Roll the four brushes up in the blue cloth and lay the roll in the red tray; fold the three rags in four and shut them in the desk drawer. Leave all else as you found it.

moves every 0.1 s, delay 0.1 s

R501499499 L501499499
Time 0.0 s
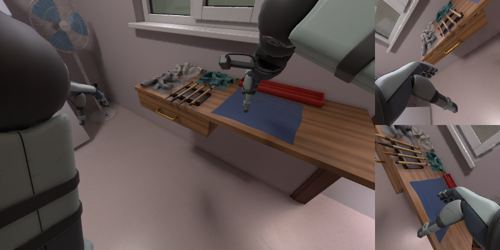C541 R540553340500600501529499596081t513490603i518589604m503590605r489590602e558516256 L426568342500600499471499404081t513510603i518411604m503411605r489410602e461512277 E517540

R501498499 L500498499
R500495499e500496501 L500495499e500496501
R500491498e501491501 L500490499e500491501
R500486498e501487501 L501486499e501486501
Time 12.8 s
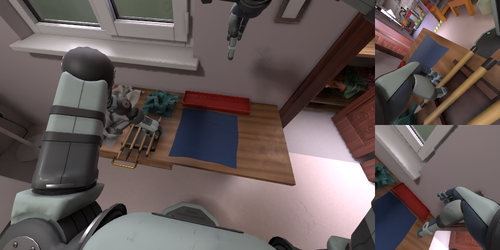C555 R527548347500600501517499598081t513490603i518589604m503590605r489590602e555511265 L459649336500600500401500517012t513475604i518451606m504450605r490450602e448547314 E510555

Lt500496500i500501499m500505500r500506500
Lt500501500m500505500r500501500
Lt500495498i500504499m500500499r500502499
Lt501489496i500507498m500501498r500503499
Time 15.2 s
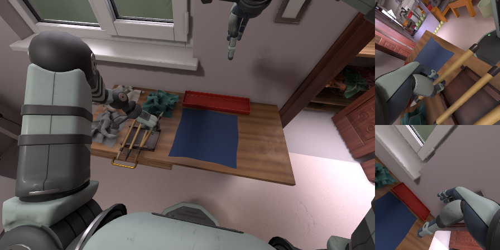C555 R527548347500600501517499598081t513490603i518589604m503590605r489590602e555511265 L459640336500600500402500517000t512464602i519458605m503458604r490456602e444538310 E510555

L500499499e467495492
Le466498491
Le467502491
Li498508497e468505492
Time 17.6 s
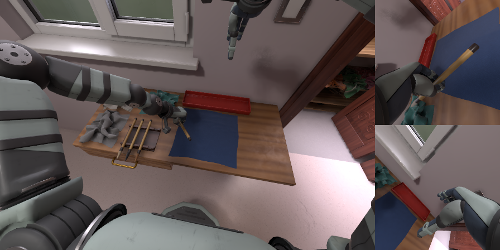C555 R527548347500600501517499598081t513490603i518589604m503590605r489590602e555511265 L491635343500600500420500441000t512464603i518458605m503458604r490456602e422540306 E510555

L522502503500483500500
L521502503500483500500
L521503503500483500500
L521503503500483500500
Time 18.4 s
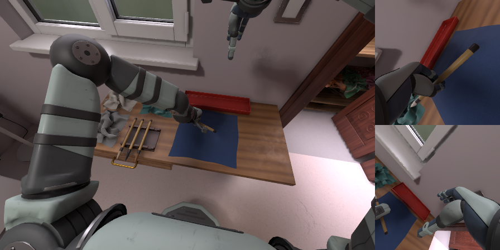C555 R527548347500600501517499598081t513490603i518589604m503590605r489590602e554511265 L509638346500600500458500409000t512464603i518458605m503458604r490456602e450540311 E510555

L520505500500484500500
L520507500500484500500
L521511499501485500500e532520500
L520518498501488500500e529528502
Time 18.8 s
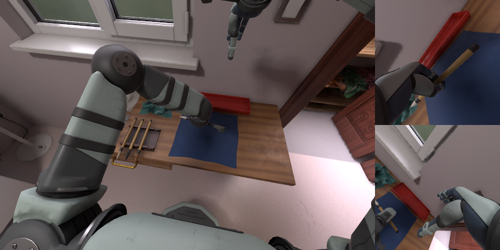C555 R527548347500600501517499598081t513490603i518589604m503590605r489590602e554511265 L518641347500600499481499402000t512464603i518458605m503458604r490456602e465544310 E510555

L519524498500490500500e527531501
L512518498500494500500
L505507498
hold
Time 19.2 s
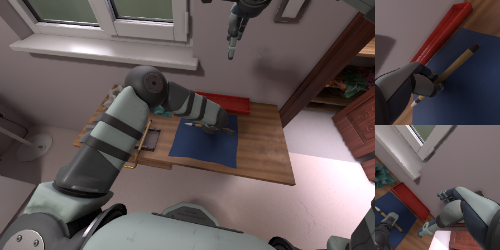C555 R527548347500600501517499598081t513490603i518589604m503590605r489590602e554511265 L524649346500600499493499400000t512464603i518458605m503458604r490456602e475554310 E510555

hold
hold
hold
L499499500
L498499500
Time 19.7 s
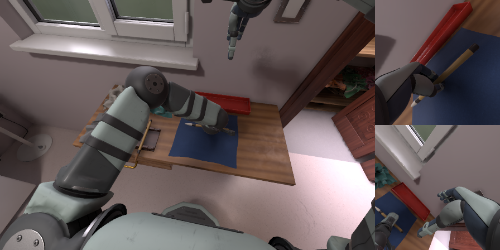C555 R527548347500600501517499598081t513490603i518589604m503590605r489590602e554511265 L524649346500600500493500400000t512464603i518458605m503458604r490456602e476554310 E510555

hold
hold
hold
hold
L500501499
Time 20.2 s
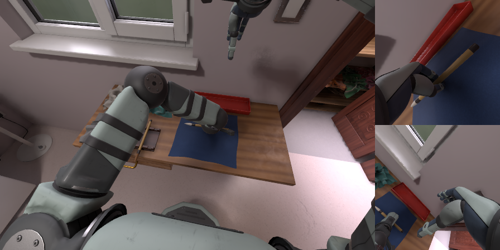C555 R527548347500600501517499598081t513490603i518589604m503590605r489590602e554511265 L524649346500600500493500400000t512464603i518458605m503458604r490456602e476554310 E510555

L500502499
L500503499
L500503499
L500503499
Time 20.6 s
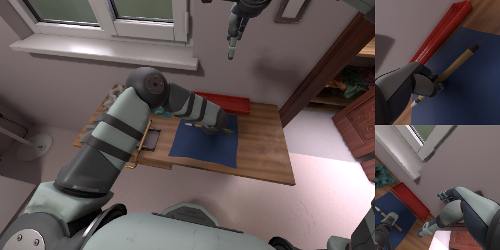C555 R527548347500600501517499598081t513490603i518589604m503590605r489590602e554511265 L524650346500600500493500400000t512464603i518458605m503458604r490456602e476555310 E510555

L499502499
L499502499
L499503499t502491497
L499499499
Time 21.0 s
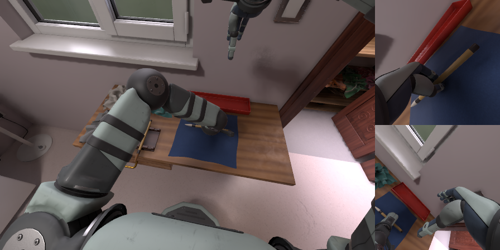C555 R527548347500600501517499598081t513490603i518589604m503590605r489590602e554511265 L524651347500600500493500400000t512465603i518458605m503458604r490456602e476556311 E510555

hold
Lm500502500
hold
Lt502490496
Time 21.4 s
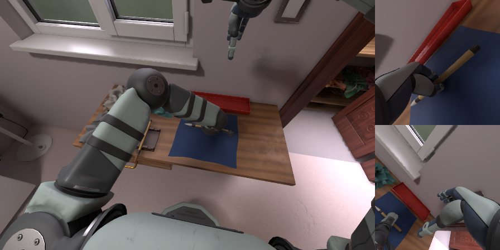C555 R527548347500600501517499598081t513490603i518589604m503590605r489590602e554511265 L524651347500600500493500400000t512465603i518458605m503459604r490456602e476556310 E510555

hold
hold
L500499499t502495498i500503499m500498500r499497500
L500498499t501505500i500494500m500491500r499492501
Lt501511501i500488500m500488501r499489501
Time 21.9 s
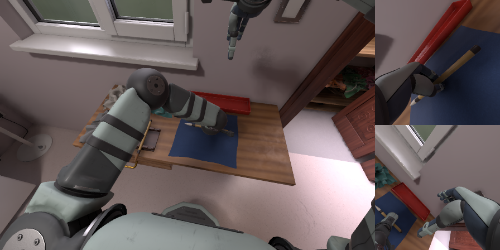C555 R527548347500600501517499598081t513490603i518589604m503590605r489590602e554511265 L524651347500600500493500400000t512464603i518458605m503458604r490456601e476556310 E510555

Lt501511502i500486501m500489501
Li500491500r500495500
Li500497500
hold
